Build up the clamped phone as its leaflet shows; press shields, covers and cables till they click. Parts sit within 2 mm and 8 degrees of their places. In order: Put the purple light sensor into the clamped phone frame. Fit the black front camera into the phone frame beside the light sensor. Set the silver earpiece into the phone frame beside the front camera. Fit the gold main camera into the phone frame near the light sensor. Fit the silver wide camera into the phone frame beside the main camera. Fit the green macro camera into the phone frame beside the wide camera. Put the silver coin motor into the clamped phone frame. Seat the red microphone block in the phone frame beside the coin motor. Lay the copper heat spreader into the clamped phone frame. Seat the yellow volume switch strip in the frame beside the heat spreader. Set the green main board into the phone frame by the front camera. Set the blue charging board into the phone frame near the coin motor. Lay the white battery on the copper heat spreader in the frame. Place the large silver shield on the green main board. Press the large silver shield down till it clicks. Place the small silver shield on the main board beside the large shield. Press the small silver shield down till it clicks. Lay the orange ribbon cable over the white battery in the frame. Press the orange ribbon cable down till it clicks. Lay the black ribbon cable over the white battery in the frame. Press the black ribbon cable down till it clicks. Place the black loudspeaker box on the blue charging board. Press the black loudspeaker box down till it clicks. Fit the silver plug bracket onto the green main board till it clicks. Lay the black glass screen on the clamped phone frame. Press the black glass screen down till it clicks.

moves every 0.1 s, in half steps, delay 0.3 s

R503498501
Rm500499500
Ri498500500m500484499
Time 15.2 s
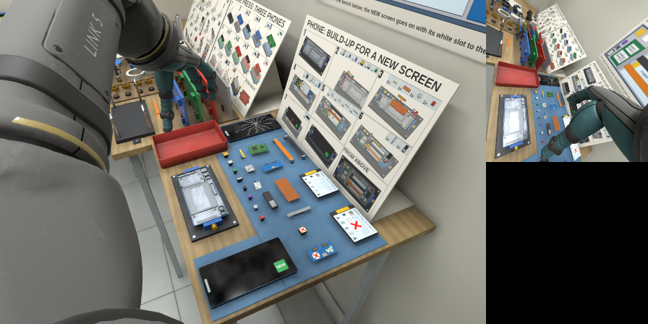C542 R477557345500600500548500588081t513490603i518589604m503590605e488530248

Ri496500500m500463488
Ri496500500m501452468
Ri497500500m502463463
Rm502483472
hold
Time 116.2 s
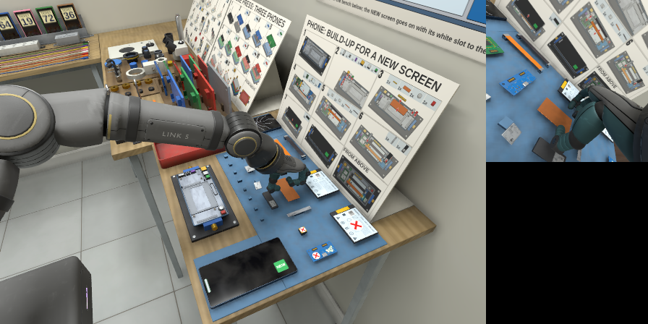C542 R520622363500600500595500531023t514515591i513564591m505537562e426550325

R503514508
R504520509
R502520506
R502514503
hold
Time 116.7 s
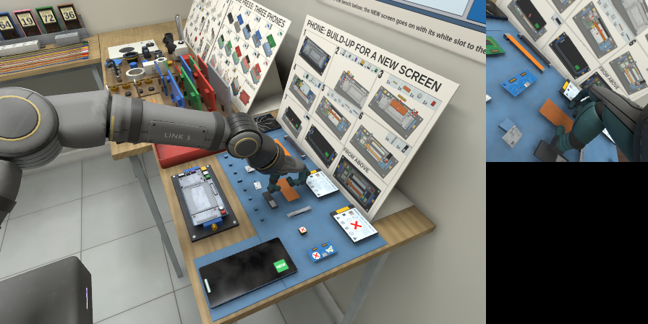C542 R520624364500600500595500532023t514515591i513564591m505537562e427551326

hold
hold
hold
hold
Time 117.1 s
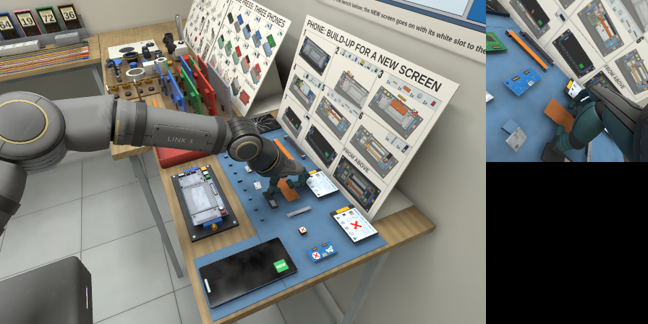C542 R520626365500600500595500532023t514515591i513564591m505537562e428553326

Rt500505500i500495500
hold
hold
Ri501495500
Rt501502500i501495500
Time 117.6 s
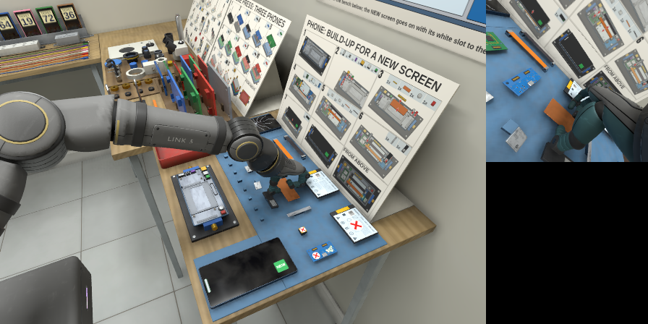C542 R520626365500600500595500532020t514517591i514562591m505537562e428553326

Rt500498500i500499500
Rt500500499i500498499
Rt500501499m500500497
Rt500503499i500497499
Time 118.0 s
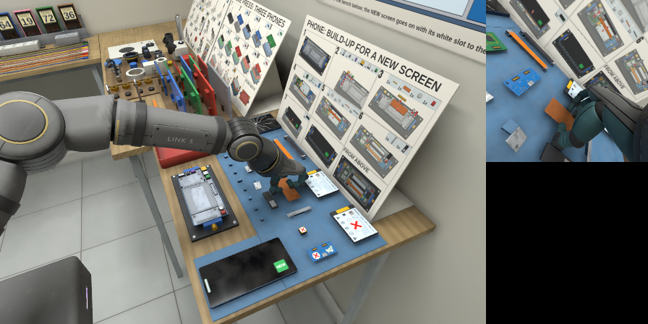C542 R520626365500600500595500532015t514519591i514557592m505537562e428553326

hold
R499494498m500500497
R499484498
R496472498i501496499m500500497
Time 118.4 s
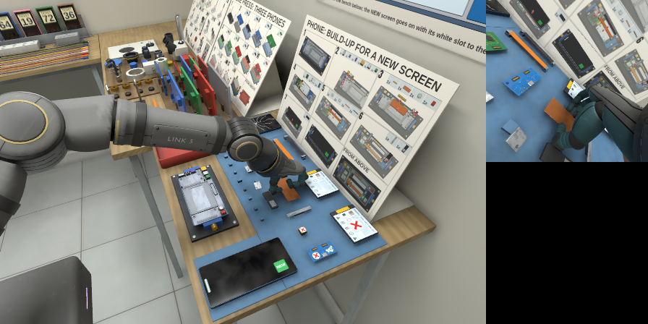C542 R520626365500600500595500532015t514519591i514557592m505537559e428553326

R486458497
R462460493500500500500
R429472486
R395488482
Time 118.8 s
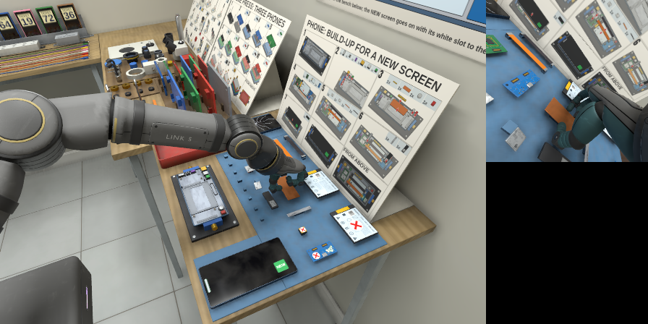C542 R520623365500600500595500532015t514520591i514558592m505537557e426551325

R373496477
R362500478
R358500475
R363500477
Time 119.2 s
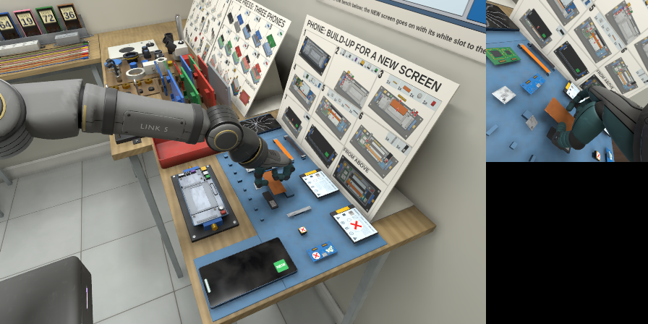C542 R507618363500600500595500532015t514520591i515558592m505537556e413542323

R376500478
R403500482
R436500489
R467500493
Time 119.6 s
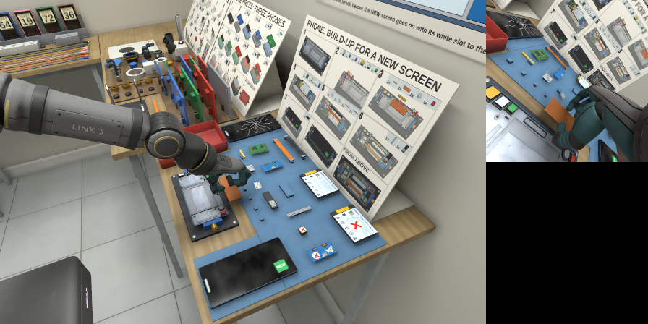C542 R482618359501600500595499532015t514520591i515558592m505537556e393536316

hold
hold
hold
hold
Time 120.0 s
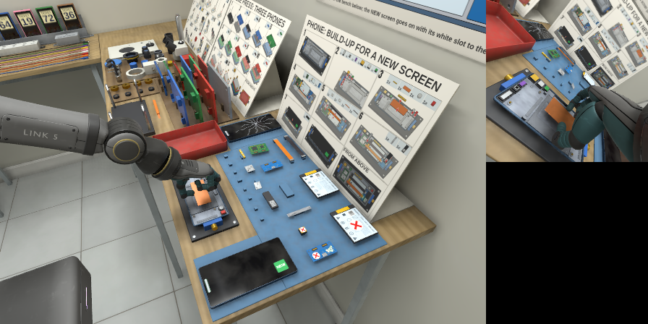C542 R471619358500600500595500532015t514520591i515558592m505537556e385536313

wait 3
R502504499497500499500
R502508499493498500500
R502514499492496498500
R502516499493496500500
R502514499
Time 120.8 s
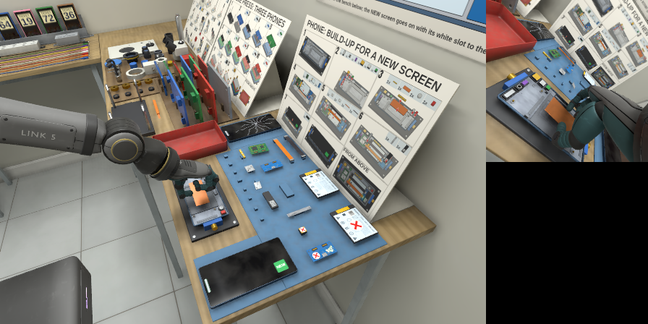C542 R471619358500600499595500532015t514520591i515558592m505537556e385537314

R502510499
hold
hold
hold
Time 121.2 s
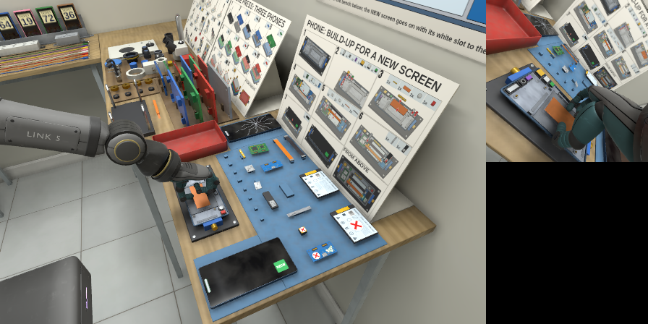C542 R471622358501600495594501534015t514520591i515558592m505537556e385539315

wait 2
Rt500501500i500498499
Rt500499500i500499500
Ri500501500
Rt500498500i500502500
Rt500497500i500503500
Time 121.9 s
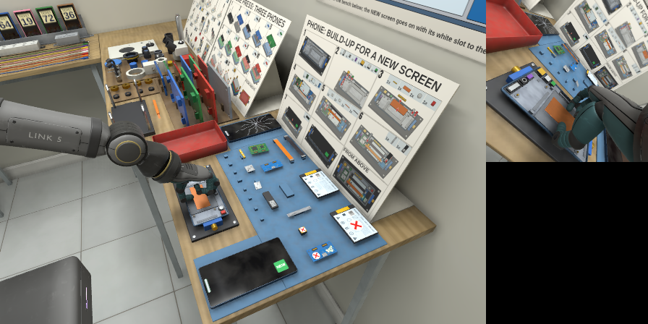C542 R471622358501600495594501534015t514520591i514558592m505537556e385539315

Rt500497500i500504500
Rt499497500i499507500m500500502
Rm500500504
Ri498505500m500500505
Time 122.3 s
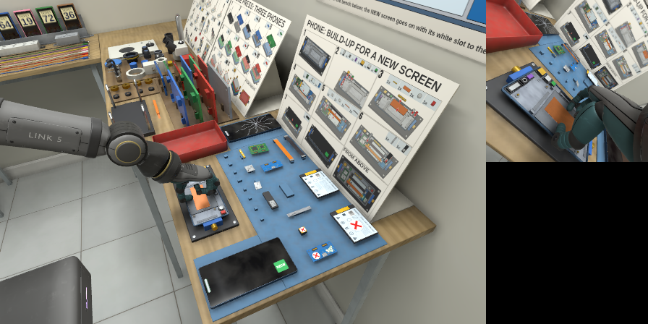C542 R471622358501600495594501534019t514517591i515560591m505537556e385539315

Ri499503500m500500504
R501500497502500499500m500500503
R501500497505500497500
R501500497508500495500
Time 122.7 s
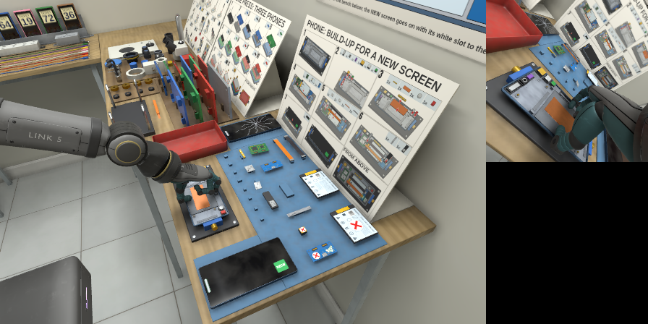C542 R471622358501600495594501534023t513515591i513565591m505537560e385539315

R502500496511500495500i500499500
R503498498509500496500i500498500
hold
R506500501i500498500
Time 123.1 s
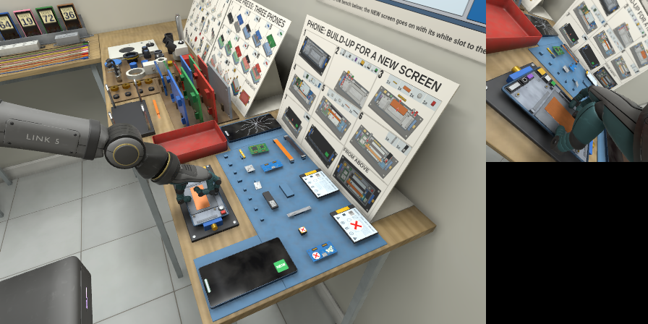C542 R471622357503600498594498534024t513515591i513566591m505537562e385537314

R509500503502500499500
R511500502
R508498502
R503492498498500501500t501500500
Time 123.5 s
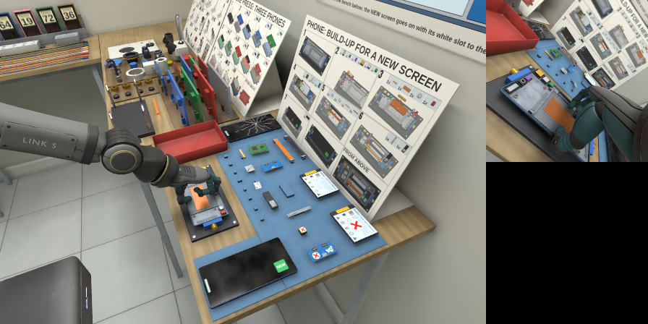C542 R471622358504600501594496534023t513515591i513564591m505537562e386536314

R500484493498500504500
R500478488497500507500
R500478488498500508500
R501484490497500507500t499500500
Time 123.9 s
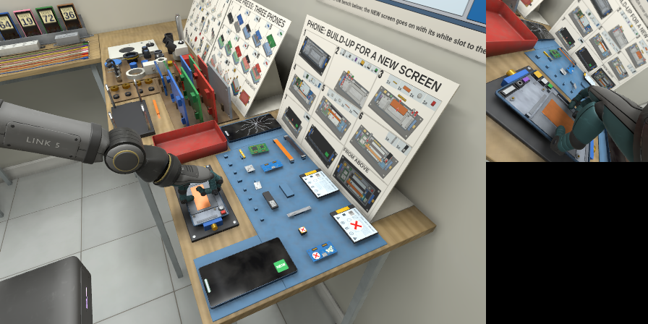C542 R472621358504600501594496534023t514515591i513564591m505537562e387536314

R500492496
hold
hold
hold
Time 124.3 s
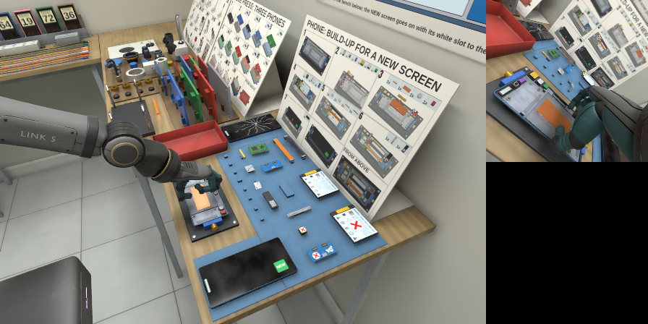C542 R472618356500600500594500534023t514515591i513564591m505537562e387534312

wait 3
R503500501501496502500t501505500i501495500
R504500502499492503500
R506502506497480507500i501495500
R507504510492468510500t500503500
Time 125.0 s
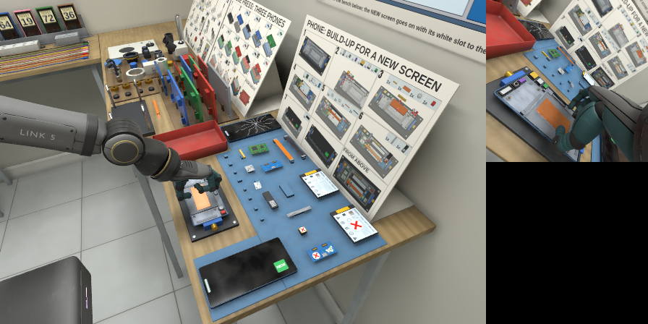C542 R471618356500600500594500535020t514517591i514561591m505537562e387534312

R509504513490454514500t500501500i499500500
R511504517490448514500t500500499i500498499m500500499
R512502518491448515500t500499500i500499500m500499500
R511502517493454514500t500500499i500498500m500499500
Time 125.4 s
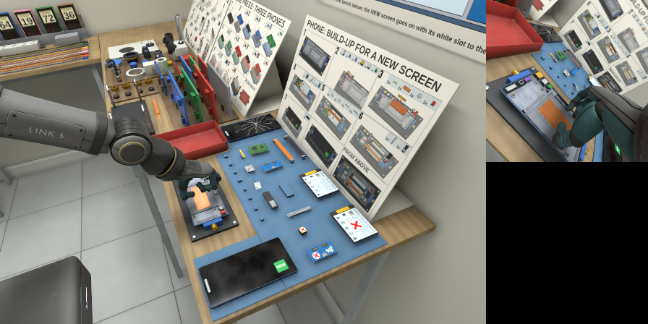C542 R472619358495600495587507549014t514521591i514558591m505537562e396529310

R508500512495466510500t500502500i500497500m500500498
R503500505497480507500t500501500i500501500m500501500
R501500502
Rm500500502
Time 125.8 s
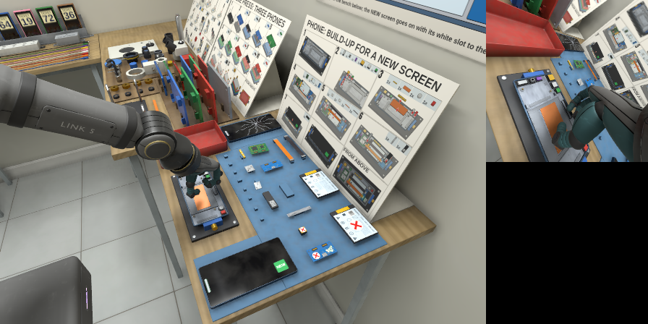C542 R474619361489599488569516571013t514520590i514556591m505536562e409526308

hold
hold
R502502499
R502504499
R502510499
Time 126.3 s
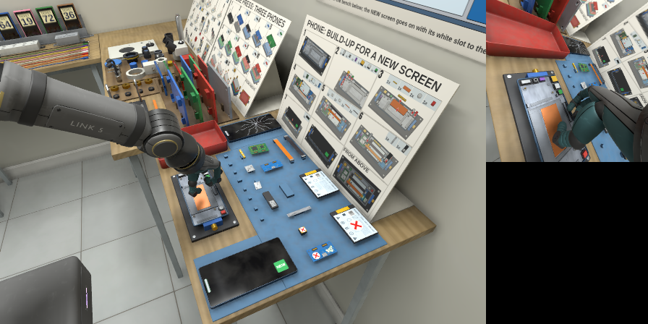C542 R474619361489598487566517573014t514521590i514558591m505536563e410526308

R501512497
R501510497
hold
Ri500500501
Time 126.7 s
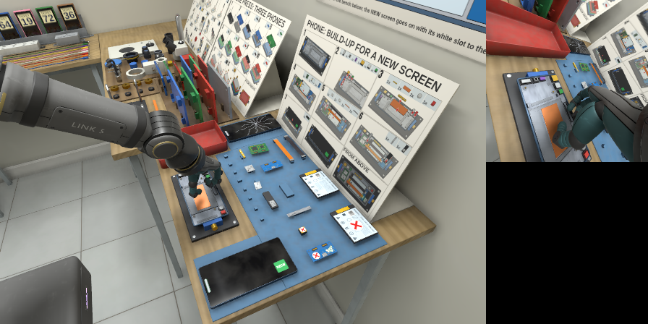C542 R474621361489598487566517573014t514521590i514558591m505536563e411526309

R501502497
R500502496
hold
R497502495
R497502495
Ri499500501
hold
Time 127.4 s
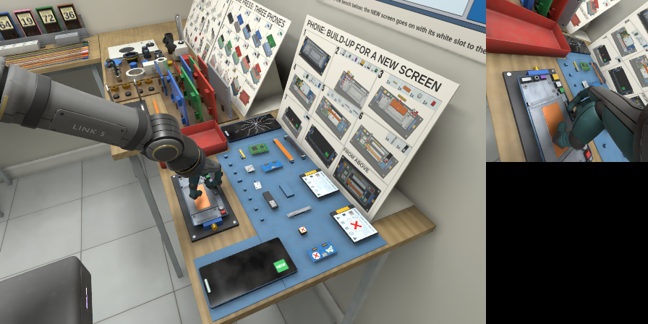C542 R474621361489599487566517573013t514521590i514558591m505536563e411526309

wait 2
R502504499
R502502499i499500501
R502498499
R502492499
R502490499
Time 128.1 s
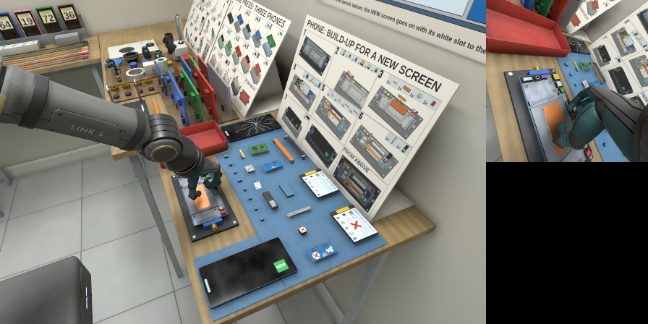C542 R473621361489599487566517573013t514521590i514557591m505536563e411526308

R503488501
Ri500500499
hold
hold
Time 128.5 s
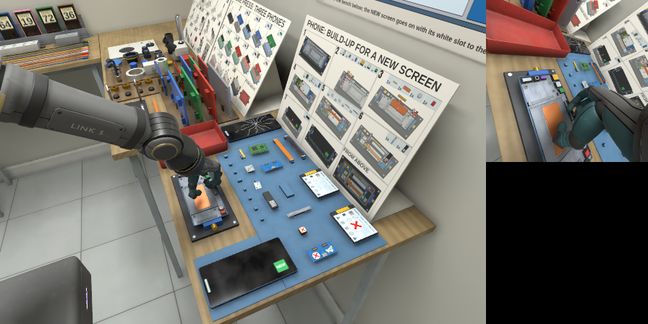C542 R473620361489598487566517573013t514521590i514558592m505536563e410526308

hold
R496496491507498493500
R494494483516498487500
R491490475521498484500e507464445
R494490476521500484500e515466442
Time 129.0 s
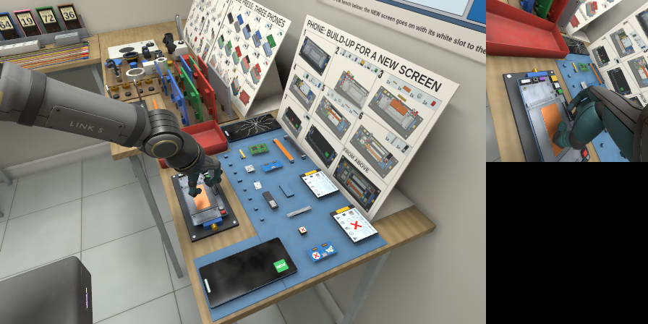C542 R474619361489598487566517573013t514521590i514558591m505536563e410525308

R495494482513500487500
hold
hold
R502500499
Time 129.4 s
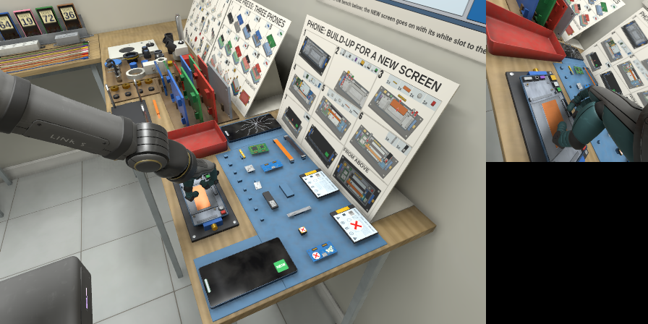C542 R472618357499600499566501575013t514521590i514558591m505536563e412519298

hold
hold
hold
R495502503494500506500t500501500i500499500
R487504509487500513500t500503499i500497499m500500498
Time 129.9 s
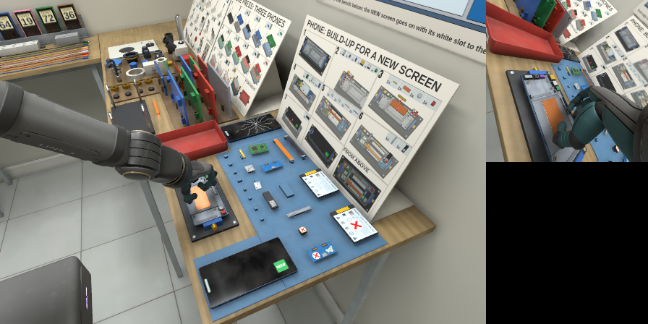C542 R472618357500600499566500575013t514521590i514558591m505536563e413519297

R475506516476500522500t500501500i500499500m500500499
R471508519471502526500t500503499i500497499m500500498
R477510512475502521500t500499500i500500501m500500501
R490512507t500502499i500497499m500500499
R497512499t500500501i500500501m500500501
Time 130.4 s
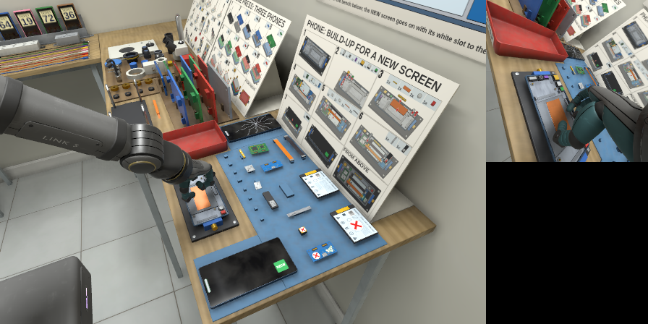C542 R469619358492599491566512575011t514523590i514556591m505536561e405524306

R502510499m500500501
hold
R501502497
Ri499502501
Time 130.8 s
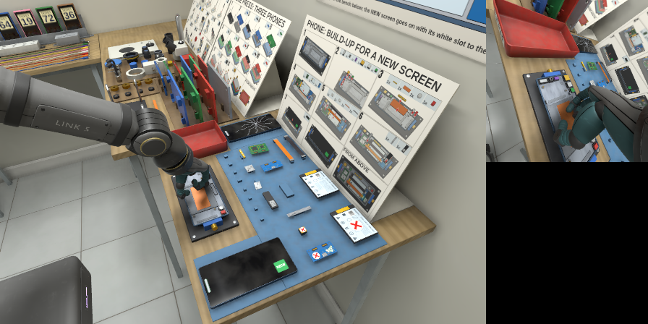C542 R467621360485597483565523572009t514524590i515555591m505536562e404527310

R500502496
R500502496
R498502494i499502501
hold
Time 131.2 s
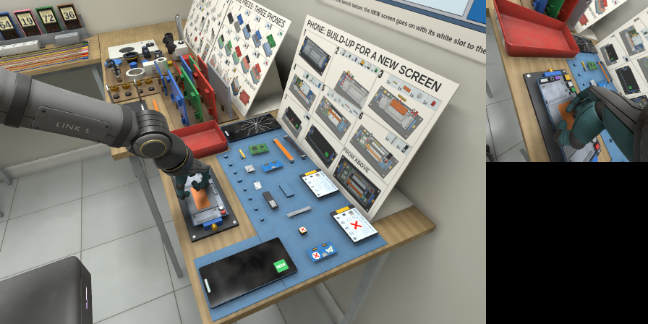C542 R466621360485597483565523572009t514524591i515555591m505536562e404527310

hold
R501504497i500501501
hold
hold
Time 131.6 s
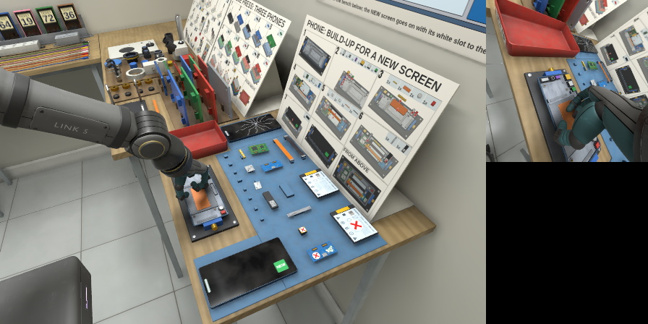C542 R466621359485597483565523573010t514523591i514556591m505536562e404527309

hold
R502498496500500500500
R507492496504498495500
R520484490516498487500
R529480486526500478500
R532484484528500477500i500499500
R525490486521500481500i500499499
R516494492510500489500
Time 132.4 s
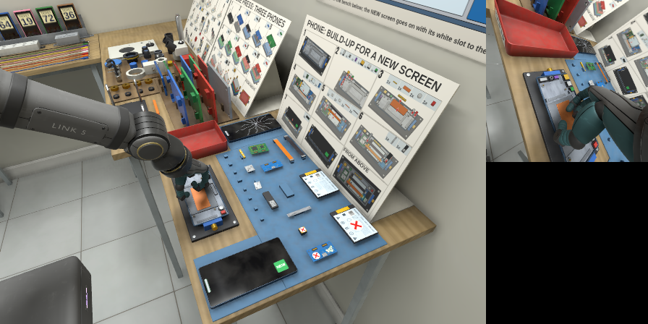C542 R468620359489599488565516574011t514523591i514557592m505536562e406523305

hold
hold
R502500499
hold
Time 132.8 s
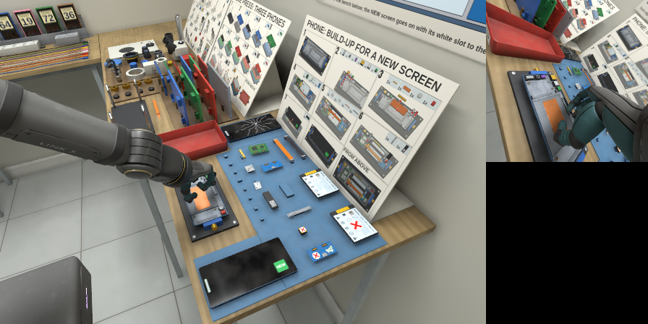C542 R472618357500600499566501575010t514523591i514556591m505536562e412519298

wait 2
R493502504494500506500
R484504513487500513500
R471508521478500521500
R468510523473500525500
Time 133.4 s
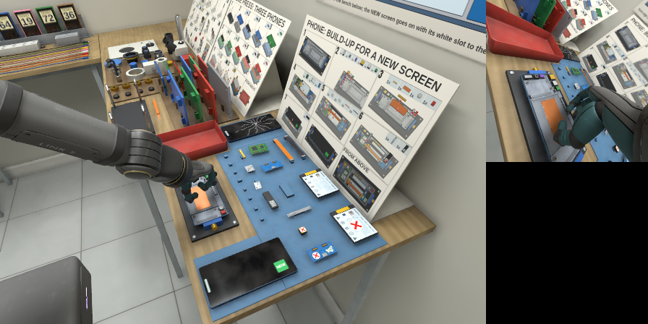C542 R472618357499600499566501575010t514523591i514556591m505536562e411520298

R475512516477500520500
R487512509486500511500
R497510502
R500508500
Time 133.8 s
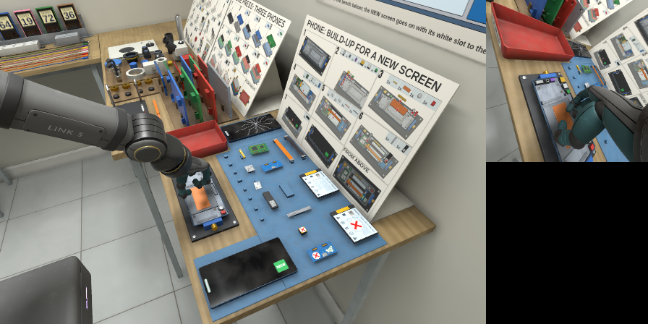C542 R467620360486598485565520573010t514523591i514556591m505536562e404526309

hold
hold
R501502497
R500502496
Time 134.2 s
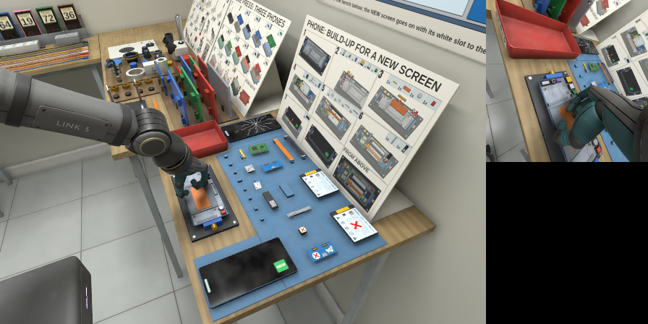C542 R466621361485597483565523573010t514523591i515555591m505536562e403528310

R498502497i500501501
R497502495
hold
R497502495
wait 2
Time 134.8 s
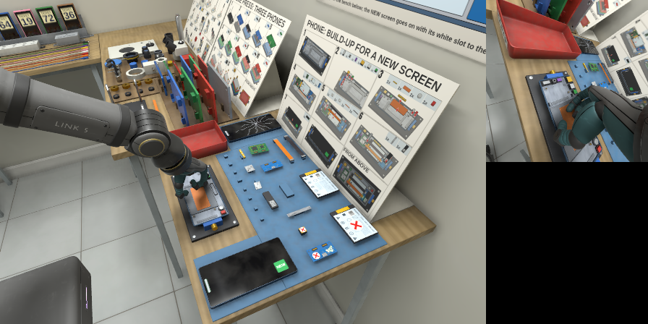C542 R465621360485597483565523573010t514523591i515555591m505536562e403527310

hold
Ri499501502
hold
hold
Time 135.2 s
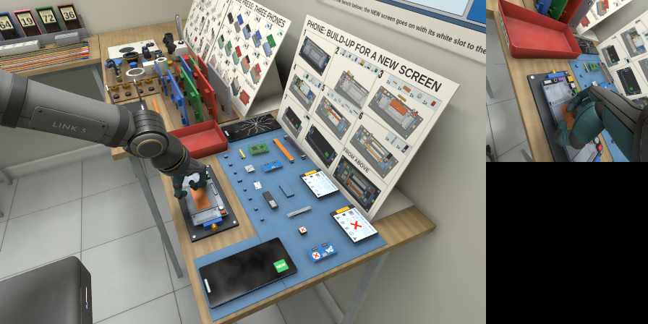C542 R465621360485597483565523573010t514524591i514555592m505536562e403527310

R504496495502500499500
R509490492506500494500i499502501
R525484486516500485500
R537482480526500478500i500500499
R539486479526500478500
R531490482520502482500
R517496489
